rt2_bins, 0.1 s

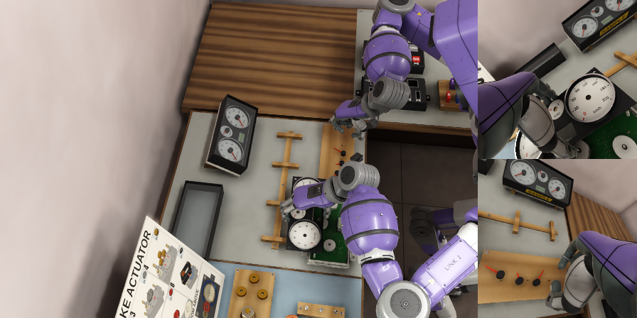R 427 -101 845, -10 4 -99, 89 -44 -11, 11, tips 18 28 106, 18 66 108, 6 43 74, -10 41 66. L 509 154 828, 1 0 -100, -100 -4 -1, 83, tips 15 1 124, 21 -98 126, 4 -97 125, -12 -95 121. Camera 472 863 1996, 17 -58 -80, -98 -20 -6

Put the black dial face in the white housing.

0 128 128 128 128 128 128 224 128 128 128 128 128 128 128 128 128 128 128 128 114 127 127 128 128 128 73 128 128 128 128 128 128 128 128 128 128 128 128
